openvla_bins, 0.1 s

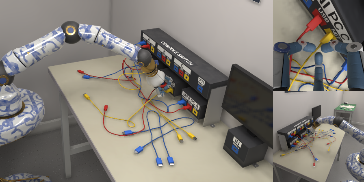R 132 1 1623, 41 58 71, 74 25 -63, 13, tips 0 -15 132, 12 7 132, -12 7 132. Base. Camera 909, 7 -84 -53

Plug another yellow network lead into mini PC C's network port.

120 124 118 127 129 129 35 128 128 128 128 128 128 128 128 128 128 128 128
